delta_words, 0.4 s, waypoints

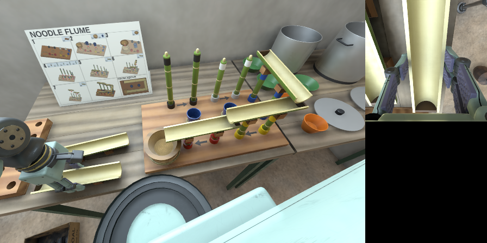R -324 464 128, 0 100 0, 20 0 -98, 52. Base. Head -22 54. Camera 509, 0 81 59, 100 0 0

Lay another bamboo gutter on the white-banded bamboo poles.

R right 4 up 16 away 3 close 9
